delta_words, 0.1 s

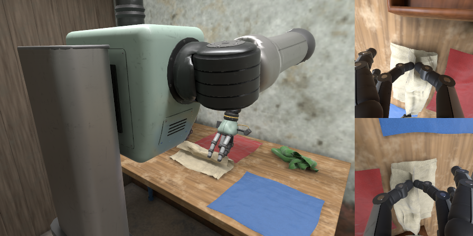R 187 448 838, -18 96 -20, -63 -27 -73, 0, tips 0 -10 143, 23 78 145, 0 6 144, -23 78 145. L 20 446 992, -17 97 -19, 62 25 74, 0, tips 0 10 143, 23 -77 145, 0 -6 144, -23 -77 145. Base. Camera 520, -1 32 95, 100 2 0

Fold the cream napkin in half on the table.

R left 9 down 7 near 11 tipnear 3 tipleft 2t500516492i500501500m500476486r500501500 L left 9 down 8 near 9 tipnear 3 tipleft 2t500485492i500500500m500523487r500500500 B500500500
